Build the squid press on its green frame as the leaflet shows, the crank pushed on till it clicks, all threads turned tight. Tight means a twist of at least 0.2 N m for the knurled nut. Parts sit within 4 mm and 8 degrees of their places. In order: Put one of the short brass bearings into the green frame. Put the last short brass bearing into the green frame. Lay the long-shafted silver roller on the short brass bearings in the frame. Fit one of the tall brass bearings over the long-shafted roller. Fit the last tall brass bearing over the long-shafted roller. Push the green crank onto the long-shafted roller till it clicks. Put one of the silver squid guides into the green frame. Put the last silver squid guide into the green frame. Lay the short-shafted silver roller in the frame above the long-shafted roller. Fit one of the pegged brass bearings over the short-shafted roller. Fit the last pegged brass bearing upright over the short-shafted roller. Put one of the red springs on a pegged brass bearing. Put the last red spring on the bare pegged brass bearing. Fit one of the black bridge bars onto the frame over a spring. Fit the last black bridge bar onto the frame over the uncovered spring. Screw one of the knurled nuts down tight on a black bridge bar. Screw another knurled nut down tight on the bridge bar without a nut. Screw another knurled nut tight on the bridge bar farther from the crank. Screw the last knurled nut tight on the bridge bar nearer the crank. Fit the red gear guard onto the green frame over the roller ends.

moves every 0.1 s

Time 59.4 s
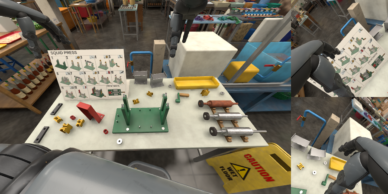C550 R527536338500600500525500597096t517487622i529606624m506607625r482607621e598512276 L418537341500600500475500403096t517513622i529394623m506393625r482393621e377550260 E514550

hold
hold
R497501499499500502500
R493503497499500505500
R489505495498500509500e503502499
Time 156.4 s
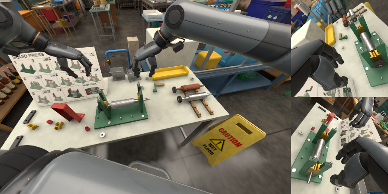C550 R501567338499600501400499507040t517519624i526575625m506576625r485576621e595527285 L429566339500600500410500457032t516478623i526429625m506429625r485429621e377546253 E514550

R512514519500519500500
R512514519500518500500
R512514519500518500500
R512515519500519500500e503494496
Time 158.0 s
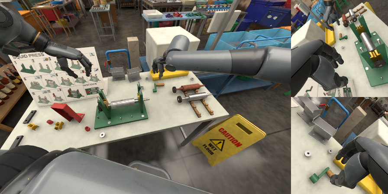C550 R522592373500600499465501594040t517519624i526575625m506576625r485576621e594528286 L429566340500600500410500457032t516478623i526429625m506429625r485429621e377546253 E514550

R512515519500518500500
R511515518500518500500
R510515516500518500500
R508516513500515500500e489506507
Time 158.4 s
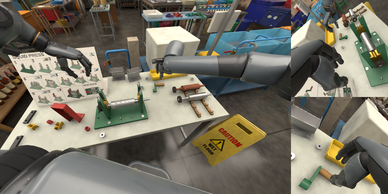C550 R526599380499600499491501600040t517519624i526575625m506576625r485576621e590532289 L429566340500600500410500457032t516478623i526429625m506429625r485429621e377546253 E514550

R505518509500509499500
R503517505
R502511502
R501504500
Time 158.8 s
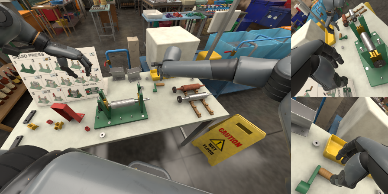C550 R528604382500600499496501600040t517519624i526575625m506576625r485576621e588534291 L429566339500600500410500457032t516478623i526429625m506429625r485429621e377546253 E514550

hold
hold
R500507500
R501516500501499500500
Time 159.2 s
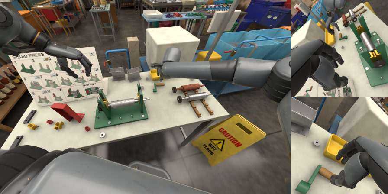C550 R528606382500600499496501600040t517519624i526575625m506576625r485576621e588535291 L429566340500600500410500457032t516478623i526429625m506429625r485429621e377546253 E514550

R501525500
R500529500
R500528500e496512503
R500522500e497509502
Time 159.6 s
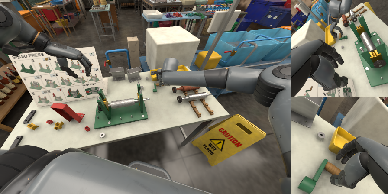C550 R528617382500600500495500600040t517519624i526575625m506576625r485576621e587541292 L429566339500600500410500457032t516478623i526429625m506429625r485429621e377546253 E514550

R500516500
R501512500
R501507500
hold
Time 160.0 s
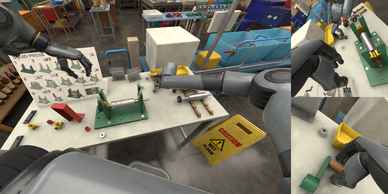C550 R528623382500600500495500600040t517519624i526575625m506576625r485576621e586545292 L429566340500600500410500457032t516478623i526429625m506429625r485429621e377546253 E514550

hold
Rt500505500i500497500m500497500r500497500
Rt500507500i500495500m500495500r500495500
Rm500495500
Rt500505500i500495500m500495500r500495500
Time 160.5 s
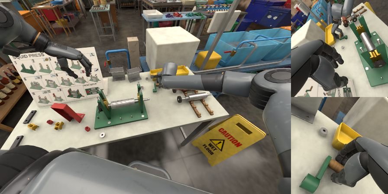C550 R528623382500600500495500600032t517524624i526572625m506572625r485572621e586545292 L429566340500600500410500457032t516478623i526429625m506429625r485429621e377546253 E514550

Rt500505500i500495500m500495500r500495500
Ri500495500m500495500r500495500
Rt500505500i500495500m500495500r500495500
Rt500505500i500495500m500495500r500495500
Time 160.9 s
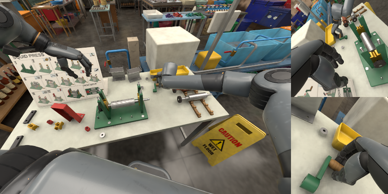C550 R528623382500600500495500600021t517528624i525566625m506566625r486566621e586545292 L429566340500600500410500457032t516478623i526429625m506429625r485429621e377546253 E514550

Rt501508498i500496499m500498499r501494500
Rt503525490i499487495m500494497
Rt505540480i498479491m500490495r500494498
Rt506543477i498476490m500488495r501493497
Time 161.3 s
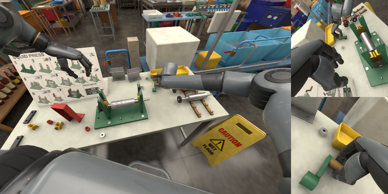C550 R528623382500600500495500600017t517531623i525564624m506564624r486563622e586545292 L429566340500600500410500457032t516478623i526429625m506429625r485429621e377546253 E514550

Ri498474489m500487494
hold
hold
R499490497m500487495
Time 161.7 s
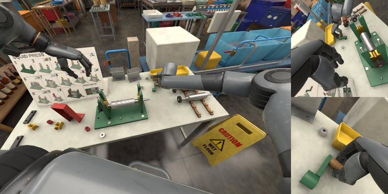C550 R528623382500600500495500600016t517532623i525565624m506564624r486562621e586545292 L429566340500600500410500457032t516478623i526429625m506429625r485429621e377546253 E514550

R498480493500499500500
R496474481500497500500
R494473468500495500500e519479488
R491473459500494501500e523478484
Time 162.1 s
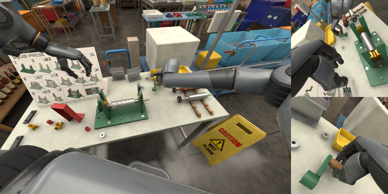C550 R526613374500600500491500600016t517532623i525565624m506564624r486562621e592538289 L429566339500600500410500457032t516478623i526429625m506429625r485429621e377546253 E514550

R490476454500493500500e522480483
R490478455499493500500e518481484
R491480459499494500500e515484485
R494489469499496500500e511491489
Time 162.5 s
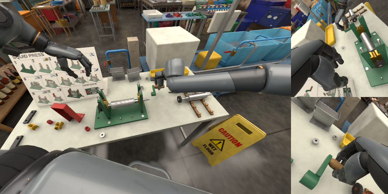C550 R522603356500600501481499598016t517532623i525564624m506564624r486562621e600530282 L429566340500600500410500457032t516478623i526429625m506429625r485429621e377546253 E514550

R496498481500497500500e507498494
R498501492e502499498
hold
R500500499499500500500
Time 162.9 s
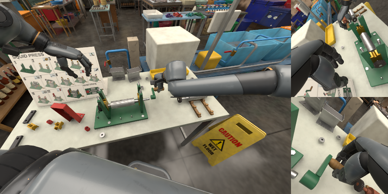C550 R521603351500600501479499598016t517532623i525564624m506564624r486562621e602529280 L429566339500600500410500457032t516478623i526429625m506429625r485429621e377546253 E514550

hold
R500499500
R500499500500499500500
R497500499501497500500
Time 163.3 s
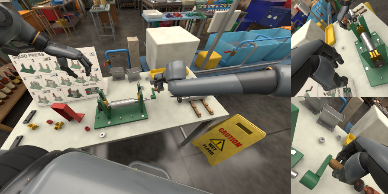C550 R521603351500600500479500598016t517532623i525565624m506564624r486562621e602529281 L429566340500600500410500457032t516478623i526429625m506429625r485429621e377546253 E514550

R495500498501496499500t504541478
R494500497501496499500
R495500498501496499500
R495500498
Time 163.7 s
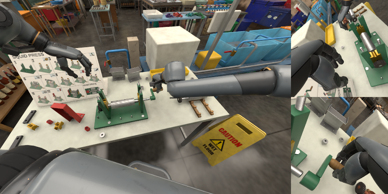C550 R519603350501600502473499596016t516532623i525564624m506564624r486563621e601529281 L429566340500600500410500457032t516478623i526429625m506429625r485429621e377546253 E514550

R495499499
R494499498
R493500498
R492500498
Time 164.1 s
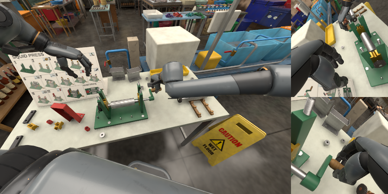C550 R516603349501600502472498596016t516532623i525564624m506564624r486563621e600530282 L429566339500600500410500457032t516478623i526429625m506429625r485429621e377546253 E514550

R492499498
hold
R499499499
hold
hold
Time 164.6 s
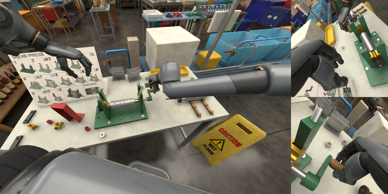C550 R514603349501600502472498596016t516532623i525564624m506564624r486563621e599530283 L429566339500600500410500457032t516478623i526429625m506429625r485429621e377546253 E514550

R498500499
R496500499
R495499498
R496499496
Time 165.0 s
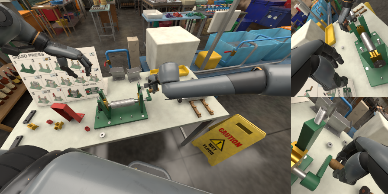C550 R513603349502600502472498596016t516532623i525564624m506564624r486563621e598530284 L429566339500600500410500457032t516478623i526429625m506429625r485429621e377546253 E514550

R496499495
R495500495
R493500494
R492499493t507540479
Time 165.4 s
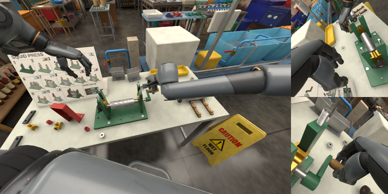C550 R512603348502600502473498596016t516532623i525565625m506565625r486564621e597530284 L429566339500600500410500457032t516478623i526429625m506429625r485429621e376546253 E514550

R492499491
R491499490
Rt507541477i498474489r501493498
hold
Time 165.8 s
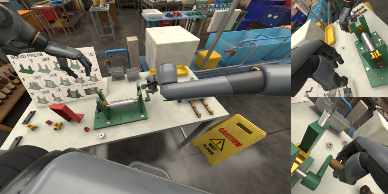C550 R511603347502600503473498596016t516533623i525565625m506565625r486564621e597530283 L429566339500600500410499457032t516478623i526429625m506429625r485429621e376546252 E514550

R491499490
L497499497
R491499491
R493499494
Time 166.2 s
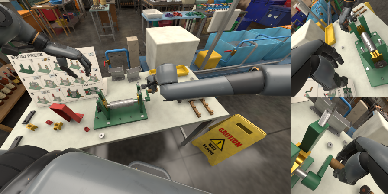C550 R511603347502600503474498596016t516533623i525565625m506565625r486565621e597530284 L429566339500600500410499457032t516478623i526429625m506429625r485429621e376546252 E514550

R496499496 L498499497
R500499499 L499499498
R502499501e502497498
R503499501e502497498
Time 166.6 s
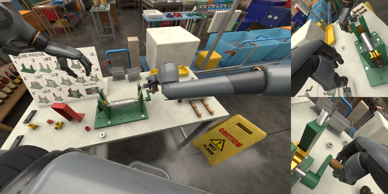C550 R513603348501600502473498596016t517533623i525565625m506565625r486564621e598530284 L429566340500600500410500457032t516478623i526429625m506429625r485429621e377546253 E514550

R504499501e502498498
R505499501500500500500e502499498 L501500500
R506499501e504499497 L502500500
R505499501e502498498 L502500500
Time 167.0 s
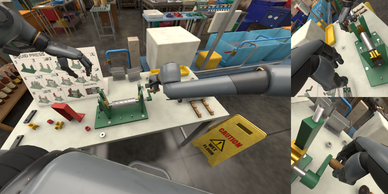C550 R515603349501600502473498596016t517533623i525565625m506565625r486563621e599530283 L430566340500600500410500457032t516478623i526429625m506429625r485429621e377546253 E514550

Re501499499
hold
hold
R500499500
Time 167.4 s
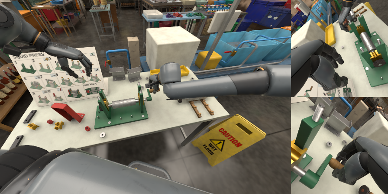C550 R515603349501600502472498596016t517533623i525565625m506565625r486563621e599530283 L430566340500600500410500457032t516478623i526429625m506429625r485429621e377546253 E514550

R498499500
L500499500
R499500500t503532485i498480493m500490496r500495499 L499500499
R498500500t501512497i499493499m500496499r500498500 L498500499
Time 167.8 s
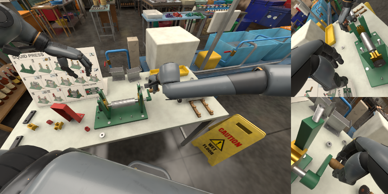C550 R514603349501600502473498596016t517532623i525565625m506565625r486563621e599530283 L429566340500600500410500457032t516478623i526429625m506429625r485429621e377546253 E514550

Rt500499500i500501500m500501500r500501500
Rt500499500i500501500r500501500
Rt500499500i500502500m500502500r500502500
Rt500499500i500502500m500502500r500503500
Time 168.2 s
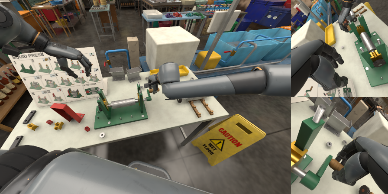C550 R513603349501600502473498596022t517529624i525568625m506567625r486565622e598530284 L429566339500600500410500457032t516478623i526429625m506429625r485429621e377546253 E514550

Rt500494500i501505500m500505500r499506500
Rt500489499i501508499m500508499r499508499
Rt500492500i501505500m500505500
Ri500502500
